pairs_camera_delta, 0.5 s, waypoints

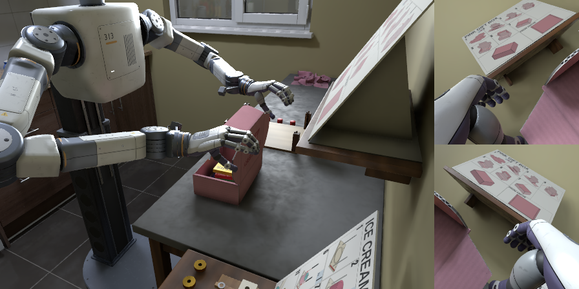R 66 31 773, 78 58 24, 62 -67 -41, 66, tips 15 7 125, 21 87 126, 4 88 125, -12 88 122, -28 90 109. L 209 -121 1049, 56 81 -18, -44 47 77, 66, tips 15 -6 124, 20 -87 126, 4 -88 126, -12 -88 122, -27 -90 109. Base. Camera 602, -2 -88 -47

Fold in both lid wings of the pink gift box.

R: position x=+1 y=-1 z=+8 grip=-1 thumb thumb_x=+0 thumb_y=+0 thumb_z=+0 index index_x=+0 index_y=+0 index_z=+0 middle middle_x=-1 middle_y=-1 middle_z=+0 ring ring_x=+0 ring_y=+0 ring_z=+0 little little_x=+0 little_y=+0 little_z=+0 | L: position x=-4 y=+5 z=-2 rotation rx=+0.0 ry=-0.5 rz=-0.2 grip=+1 thumb thumb_x=+0 thumb_y=+1 thumb_z=+0 index index_x=+0 index_y=+0 index_z=+0 middle middle_x=+0 middle_y=+0 middle_z=+0 ring ring_x=+0 ring_y=+0 ring_z=+0 little little_x=+0 little_y=+0 little_z=+0 | base forward=+0 left=+0 turn_left=+0.0
